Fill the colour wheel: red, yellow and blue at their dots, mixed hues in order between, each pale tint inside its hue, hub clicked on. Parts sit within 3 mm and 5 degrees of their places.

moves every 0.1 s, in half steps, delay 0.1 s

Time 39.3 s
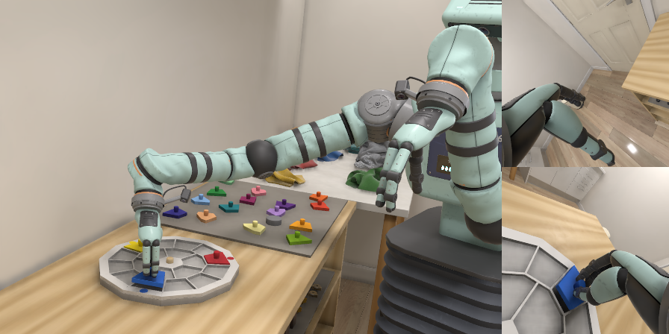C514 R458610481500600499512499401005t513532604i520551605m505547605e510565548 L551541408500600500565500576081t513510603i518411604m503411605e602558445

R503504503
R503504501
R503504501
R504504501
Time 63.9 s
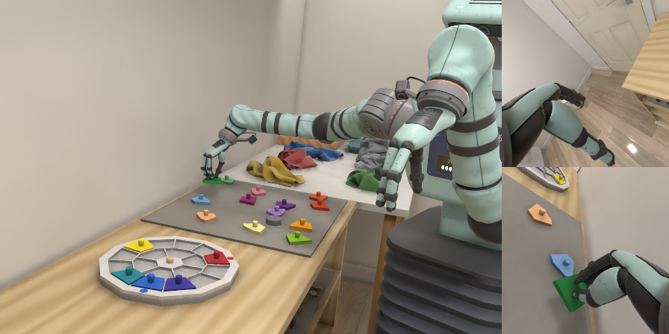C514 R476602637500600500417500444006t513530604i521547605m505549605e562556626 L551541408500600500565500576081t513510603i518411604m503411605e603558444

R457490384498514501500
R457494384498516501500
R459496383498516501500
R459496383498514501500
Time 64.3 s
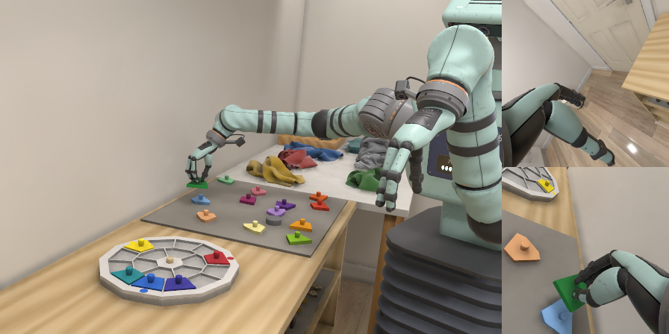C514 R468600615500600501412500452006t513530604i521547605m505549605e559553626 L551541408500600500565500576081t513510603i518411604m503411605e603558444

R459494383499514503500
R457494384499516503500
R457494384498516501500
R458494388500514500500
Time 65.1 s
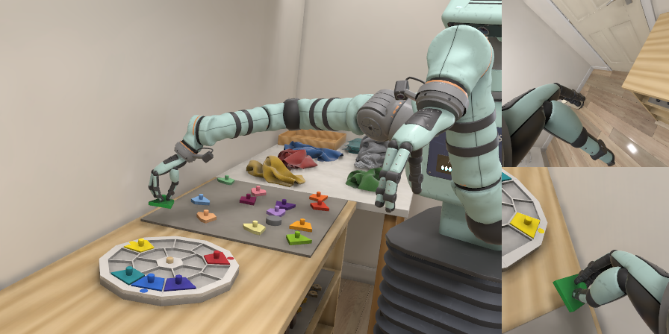C514 R449600565500600500404500474006t513530604i521546605m505549605e533546613 L550542408500600500565500576081t513510603i518411604m503411605e603558444

R497494486
hold
hold
hold
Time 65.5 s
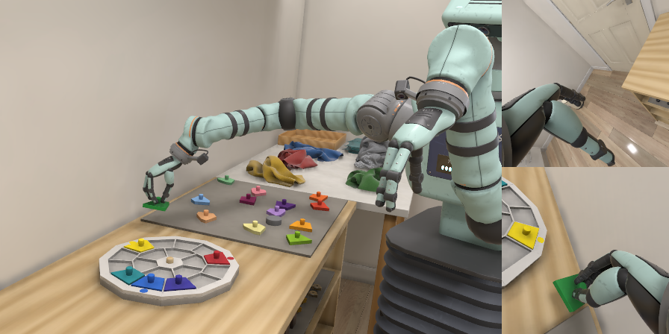C514 R447600561499600500403499475006t513530604i521546605m505549605e530545610 L551541408500600500565500576081t513510603i518411604m503411605e603558444

B502502498
B507508489
B515517477
B523526465
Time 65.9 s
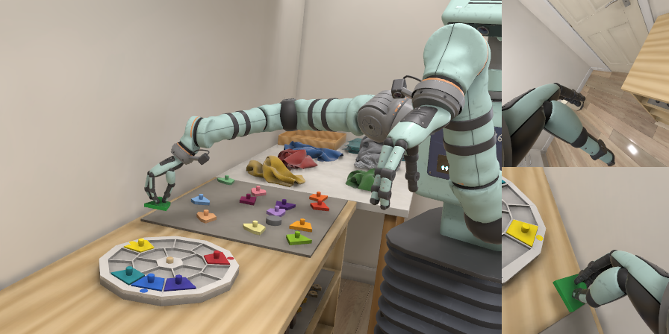C514 R448600563499600500403499477006t513530604i521546605m505549605e531545609 L548541408500600500567500574081t513510603i518411604m503411605e602558442

Rt502513496 B530534455
B536539447
B540543440
B543546436
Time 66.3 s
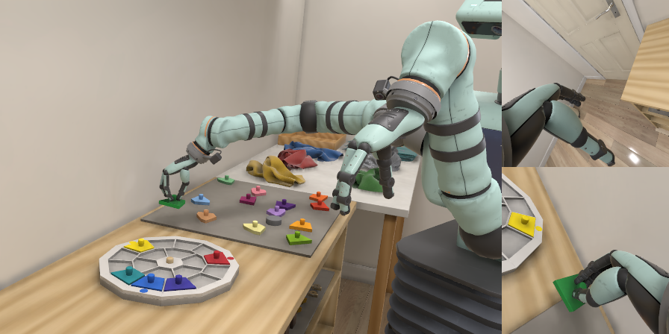C514 R458600568499600500400499492006t513530604i521547605m505549605e545545604 L535541399500600500577500564081t513510603i518411604m503411605e593558428

R501498502 B544547435
B543546436
B540543441
B536539447
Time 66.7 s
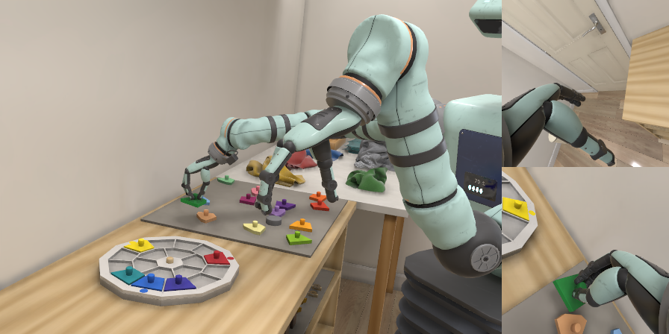C514 R471600574499600500401499511006t513530604i521547605m505549605e564546592 L514542394500600500588500547081t513510603i518411604m503411605e577558411

B530533455
B523526464
B516517476
B508508488
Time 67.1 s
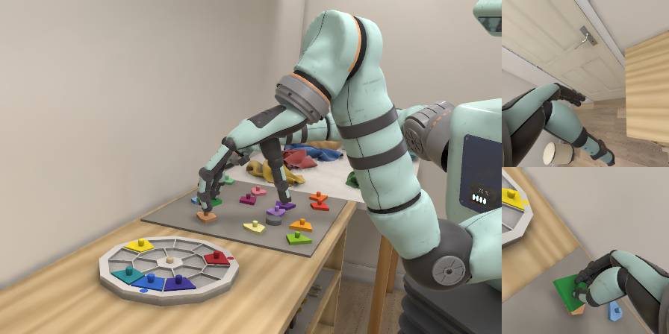C514 R480600576499600501403499524006t513530604i521547605m505549605e576546581 L499542392500600500593500536081t513510603i518411604m503411605e563558401

hold
hold
hold
hold
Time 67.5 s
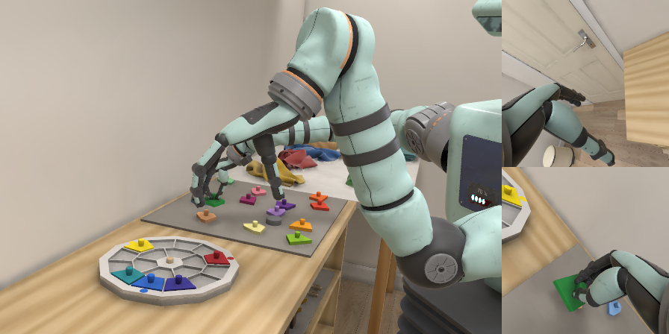C514 R482600578499600500403499525006t513530604i521547605m505549605e578546580 L498541394500600500594500535081t513510603i518411604m503411605e561558400

hold
hold
hold
hold
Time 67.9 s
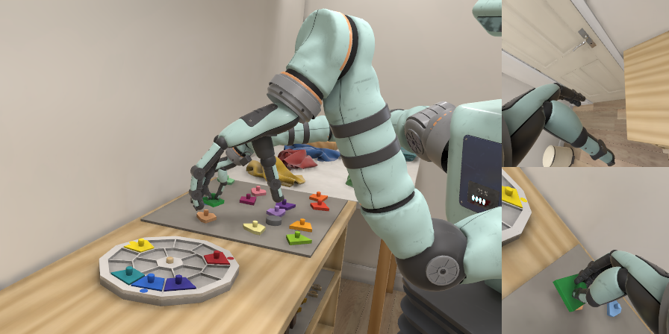C514 R481600577499600500403499525006t513530604i521547605m505549605e577545580 L498542393500600500594500535081t513510603i518411604m503411605e561558399

R491496493500502500500
R472496482500504500500
R451496469500506500500
R433498456500510500500
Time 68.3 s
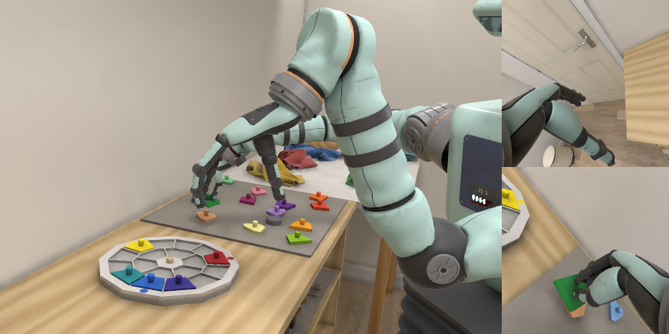C514 R477600575500600500404500527006t513530604i521547605m505549605e574546579 L498541393500600500594500535081t513510603i518411604m503411605e561558399

R419498439501514502500
R411496423501516502500
R411496411501516502500
R419496402501516502500
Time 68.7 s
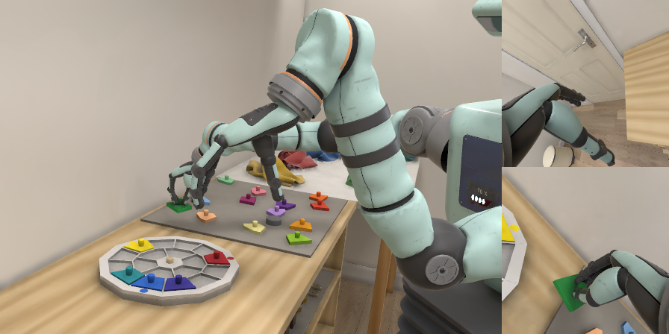C514 R458601561500600500407500537006t513530604i521547605m505549605e556552570 L498541393500600500594500535081t513510603i518411604m503411605e561558399

R430496391501516502500
R440498385501516502500
R453498379501516502500
R464500375501516502500
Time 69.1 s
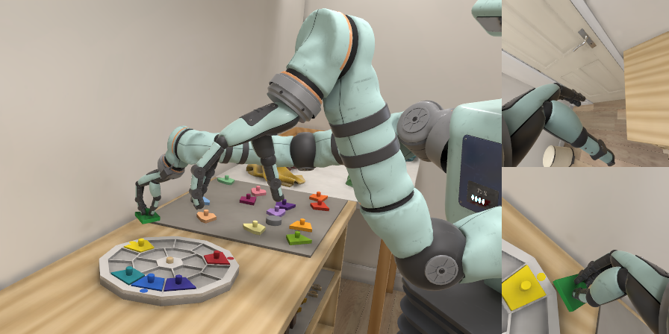C514 R443601537500600500412500548006t513530604i521547605m505549605e537559551 L498541393500600500594500535081t513510603i518411604m503411605e561558400

R477502375501516502500
R488506375501516502500
R496514391501514502500
R502524415500510500500
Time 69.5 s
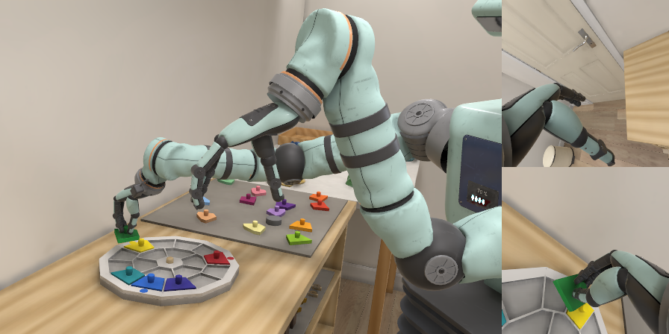C514 R438603513500600501418499557006t513530604i521547605m505549605e527563530 L498541393500600500594500535081t513510603i518411604m503411605e561558400

R507528442500506500500
R506524464
R505512483
R504502494
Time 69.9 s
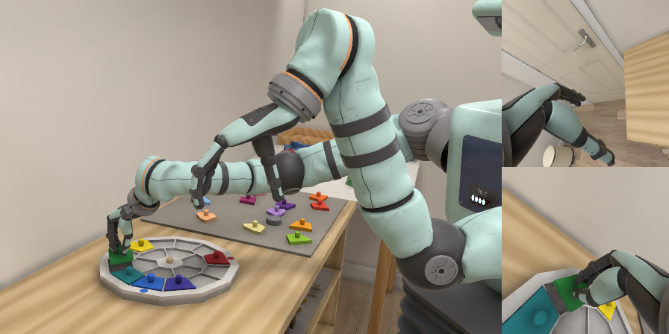C514 R438609499500600501421499562006t513530604i521547605m505549605e524565519 L498541393500600500594500535081t513510603i518411604m503411605e561558400

hold
hold
R505500496
R504504494500502500500
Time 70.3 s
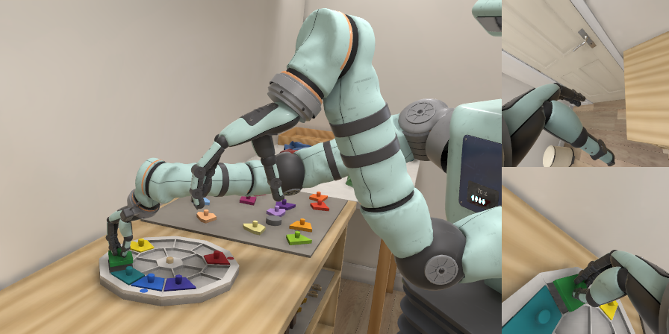C514 R438610499500600501421499562006t513530604i521547605m505549605e525566518 L498541393500600500594500535081t513510603i518411604m503411605e561558400

R505508496
R504510499
R504510501
R504506499
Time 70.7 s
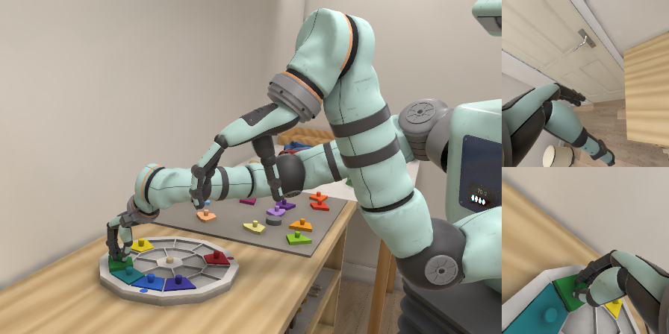C514 R438613498500600501422499562006t513530604i521547605m505549605e525566517 L498541393500600500594500535081t513510603i518411604m503411605e561558400

R504504499
hold
R504498499
hold
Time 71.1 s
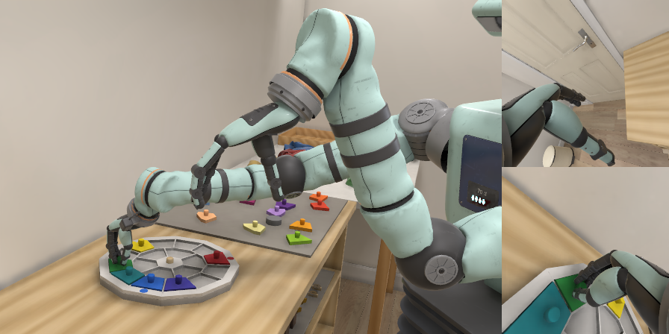C514 R438614498500600501422499562005t513530604i521547605m505549605e525567517 L498541393500600500594500535081t513510603i518411604m503411605e561558400

hold
Rt501507498i499496499m500497499
R504496499t500499500i500499500m500499500
R504494499i500501500m500501500
Rt500498500i500502500m500502500
Rt500498500i500502500m500502500
R504490501t500498500i500503500m500503500
R504478501t500493500i500509500m500508500
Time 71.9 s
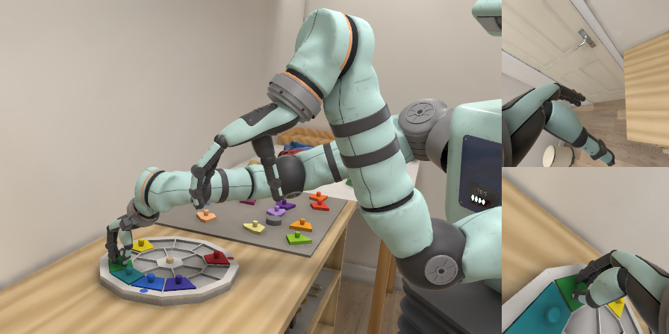C514 R438614498500600501422499562011t513527605i521549606m505552606e525567517 L498541393500600500594500535081t513510603i518411604m503411605e561558400

R505464502i499509500m500506500
R511458513501498502500
R519460529500496500500
R529464551500492500500
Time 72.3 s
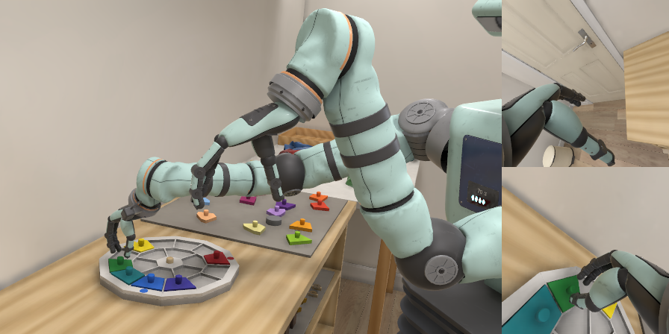C514 R439608499499600501421499562024t513521605i520558606m505558606e525566520 L498541393500600500594500535081t513510603i518411604m503411605e561558400

R541470575500490500500e531500587
R555480595500488500500
R564486609499484498500
R567492612499484498500
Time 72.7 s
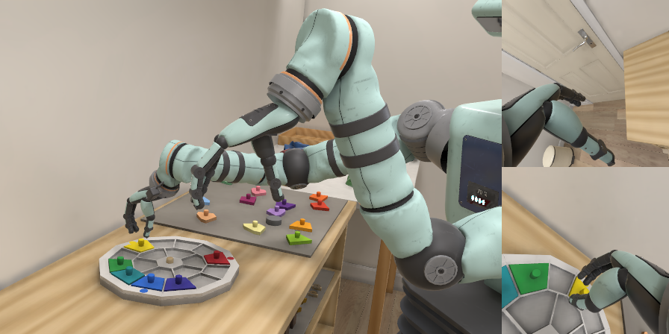C514 R447603515499600501417498556025t513520605i520559606m505558606e533567539 L498541393500600500594500535081t513510603i518411604m503411605e561558400

R572496613499484498500
R575496611499484498500
R577496609499484498500
R580498605499484498500
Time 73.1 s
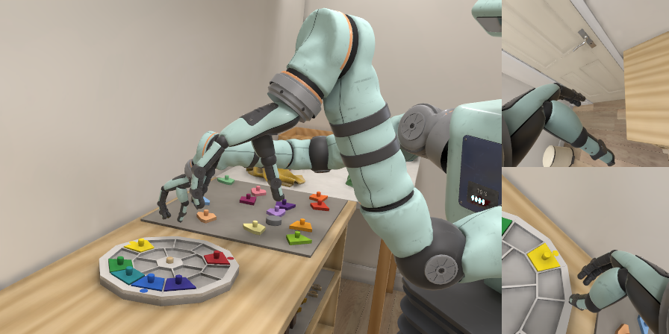C514 R460602537499600501411499546026t513520605i520559606m505558606e551561563 L498541393500600500594500535081t513510603i518411604m503411605e561558400

R582496605500484500500
R585496602500484500500
R588498598499484498500e600474537
R590498598501484497500e602492525
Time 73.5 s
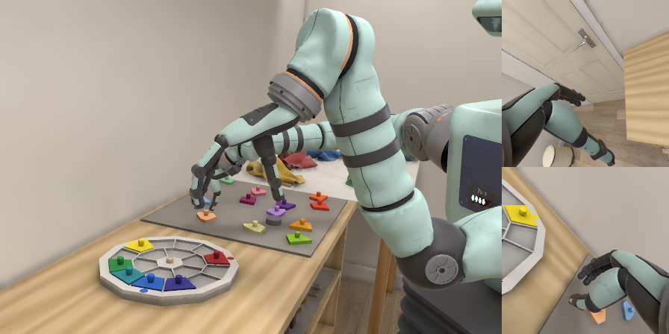C514 R479602563499600500406499533026t513520605i520559606m505558606e573550578 L498541393500600500594500535081t513510603i518411604m503411605e561558400

R592496599502484499500e599502516
R595498596500484500500
R598498592500484500500
R600498592502484499500
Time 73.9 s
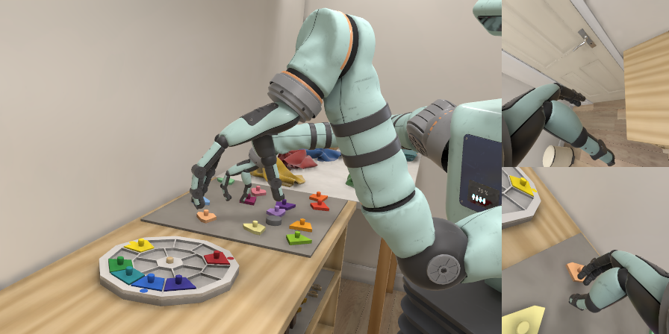C514 R499602584499600500402499521026t513520605i520559606m505558606e595549582 L498541393500600500594500535081t513510603i518411604m503411605e561558399

R603498589502484499500
R604500584499486498500e569520484
R607500581499486498500
R610500578499484498500
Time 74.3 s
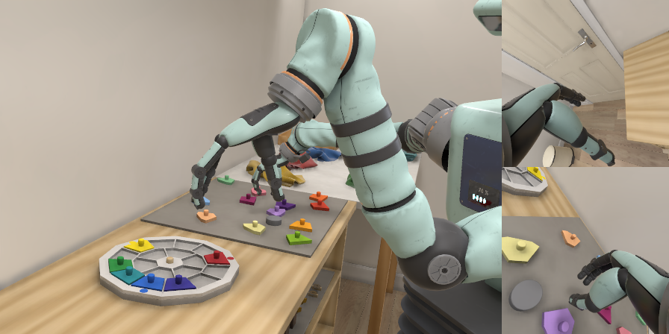C514 R520602603499600500400499509026t513520605i520559606m505558606e613551580 L498541393500600500594500535081t513510603i518411604m503411605e561557399

R610500576500484500500
R613502573502484499500
R611508567501486497500
R597518557499488498500
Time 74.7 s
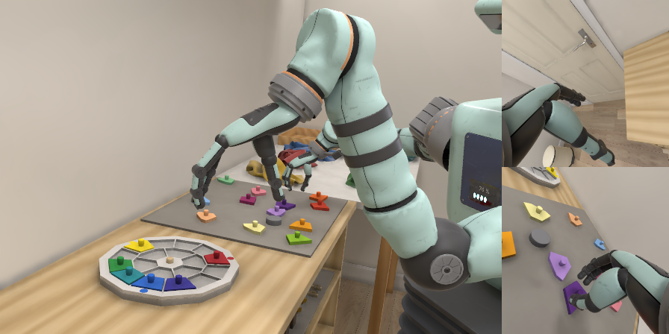C514 R544602620498600500400498496026t513520605i520559606m505558606e623554577 L498541393500600500594500535081t513510603i518411604m503411605e562557398

R579528542499490498500
R554532527499492498500
R534530518
R517518507
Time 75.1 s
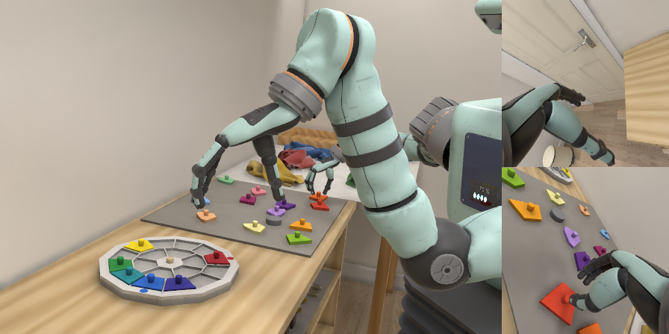C514 R561608630499600500401498488026t513520605i520559606m505558606e624557576 L498541393500600500594500535081t513510603i518411604m503411605e562557398

R506504500502500499500
hold
hold
R502508499t500506500i500494500m500494500
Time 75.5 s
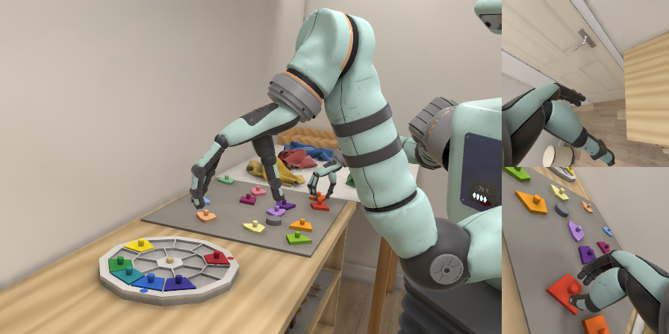C514 R563610631499600500401499487026t513520605i520559606m505558606e623558575 L498541393500600500594500535081t513510603i518411604m503411605e562557398

R500520500
R500522500i500493500m500494500
R501516497t500505500i500493500m500494500
R503506497t500504500i500493500m500494500
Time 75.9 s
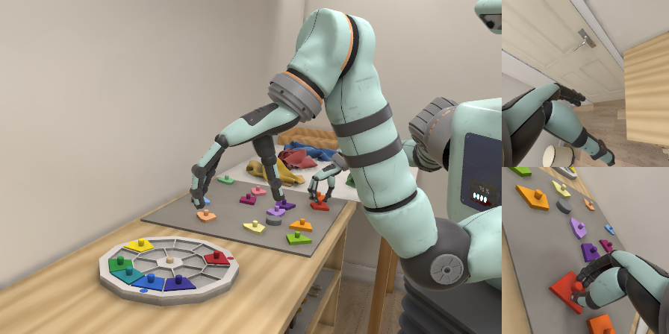C514 R562614631499600500401499487015t513526605i520553606m505553606e621560575 L498541393500600500594500535081t513510603i518411604m503411605e562557398

Rt500505500i500493500m500494500
Rt500502499i499497499m500498499
Rt501508498i499496498m500497498
R502498499t501513495i498494497m500495496
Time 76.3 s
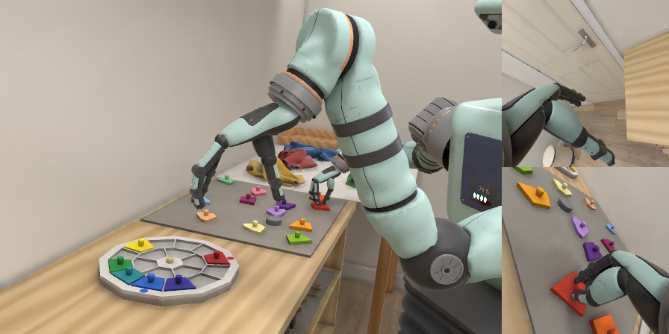C514 R562615631499600500401499487008t513527605i521548607m505548606e621561575 L498541393500600500594500535081t513510603i518411604m503411605e562557398

Rt502515495i499493497m500494497
hold
Rt501513495i498493497
R502494499m499494497
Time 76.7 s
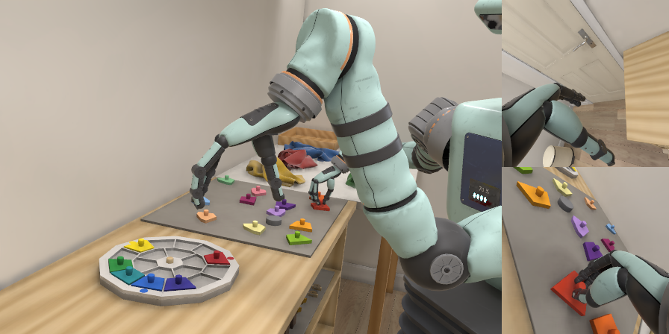C514 R562616631499600500401499487006t513529604i521547606m506548605e621561575 L498541393500600500594500535081t513510603i518411604m503411605e562557398

R502478499
R501460496
R493454486500498500500
R482454472500494500500
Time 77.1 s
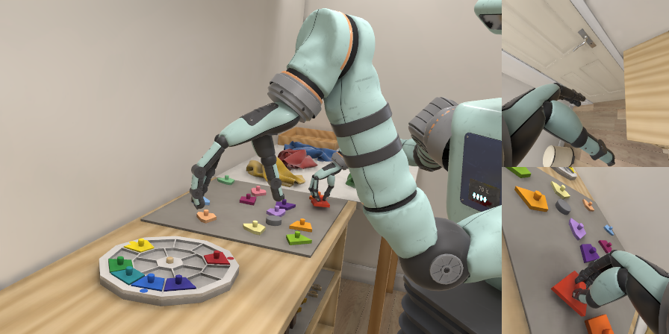C514 R562611631499600500401499488006t513529604i520548605m505548605e623559575 L498541393500600500594500535081t513510603i518411604m503411605e562557398

R465458449500490500500
R447466429498486501500
R433478411498484501500
R423486396498480501500
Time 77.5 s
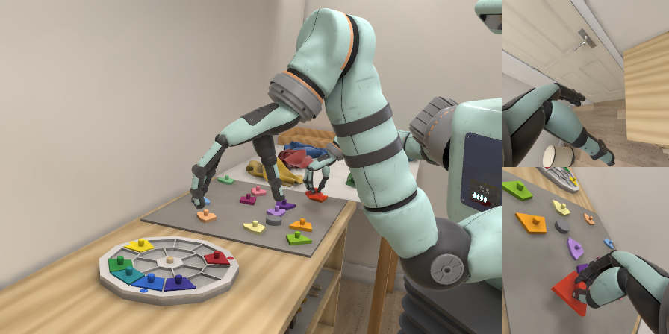C514 R556604623500600501402500482006t513529604i520548605m505548605e626555575 L498541393500600500594500535081t513510603i518411604m503411605e562557398

R419492391499478503500
R416496390499478503500
R416496390498480501500
R416496390498480501500
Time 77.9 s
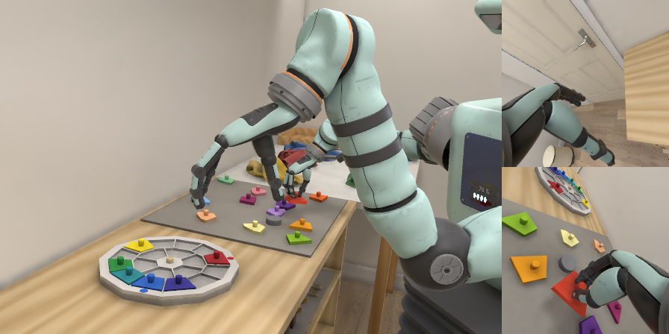C514 R537602598499600501406500466006t513529604i520548605m505548605e623555576 L498541393500600500594500535081t513510603i518411604m503411605e562557398

R417496391499478503500
R417496391499478503500
R418496389498480501500
R416496390498480501500
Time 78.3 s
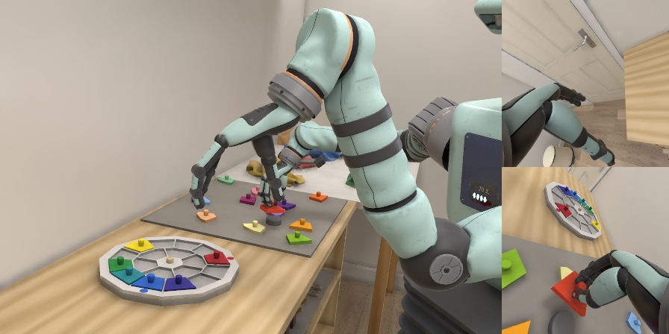C514 R518602574499600500412500452006t513529604i520548605m505548605e610555580 L498541393500600500594500535081t513510603i518411604m503411605e562557398

R416496390501480502500
R416494390501480502500
R417496391499478503500
R418500395499480503500
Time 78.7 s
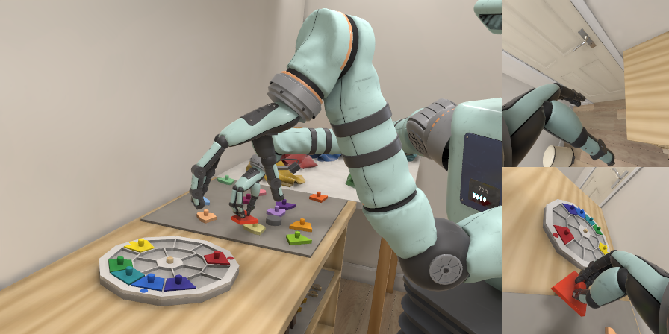C514 R502602553500600500419500441006t513529604i520548605m505548605e589554580 L498541393500600500594500535081t513510603i518411604m503411605e562557399

R430510410499484503500
R445518428499486503500
R463524449499490503500
R478522468499494503500
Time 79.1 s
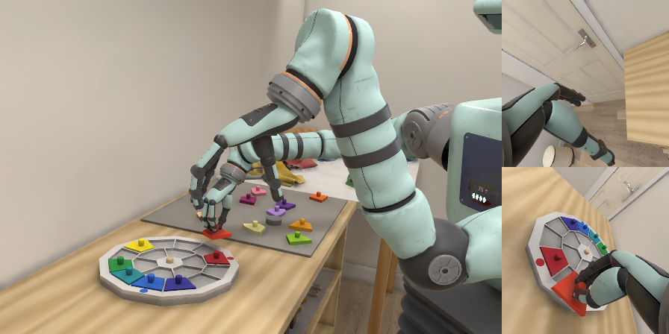C514 R486605532500600500428500430006t513529604i520548605m505548605e568557574 L498542393500600500594500535081t513510603i518411604m503411605e562557399

R490512484
R498502494
hold
hold
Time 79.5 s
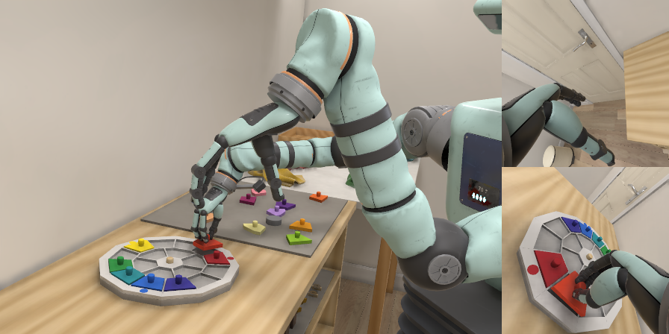C514 R481609526499600499431499427006t513529604i520548605m505548605e564561571 L498541393500600500594500535081t513510603i518411604m503411605e562557399

R501500497500496500500
R499506496500494500500
R499510498
R502512499
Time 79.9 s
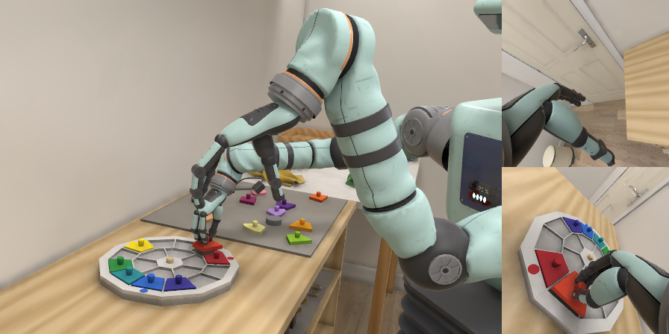C514 R481611526499600499433499426006t513529604i520548605m505548605e564562570 L498541393500600500594500535081t513510603i518411604m503411605e562557399

R504510499
R504506499
R502504499
R502502499
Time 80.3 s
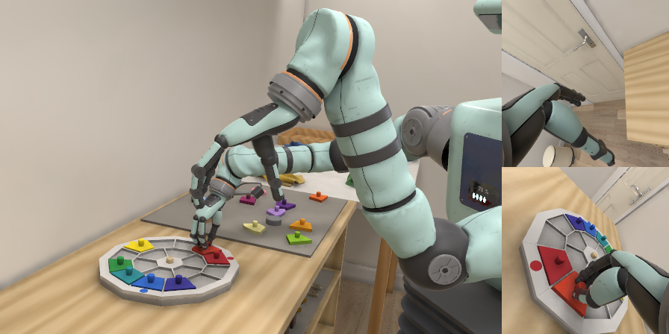C514 R481613526499600499433499426006t513529604i520548605m505548605e564564569 L498541393500600500594500535081t513510603i518411604m503411605e562557399

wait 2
Rt501506498i499496499m500497499
Rt500500501i500499500m500499500
R502494499t500499500i500501500m500501500
Rt500499500i500502500m500502500
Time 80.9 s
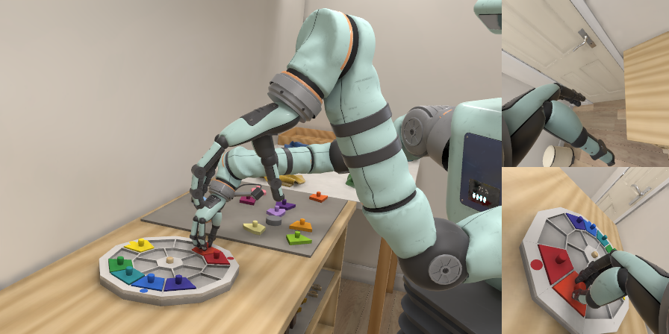C514 R481614526499600499433499426007t513528604i520548606m505548605e564564569 L498541393500600500594500535081t513510603i518411604m503411605e562557399

Rt500499499i500502499m500503499
R504492499t500498500i500503500m500503500
R504478499t500492500i500509500m500508500
R504464501t500493500
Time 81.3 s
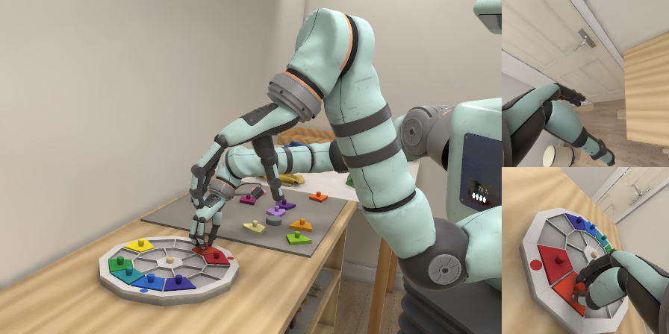C514 R481614526499600499433499426012t512526604i520551605m505551605e564564569 L498541393500600500594500535081t513510603i518411604m503411605e562557399

R507460513500506500500t500496500e507484513
R509460533500516500500i500502500
R516466558500528500500m500501500
R522468581500540500500
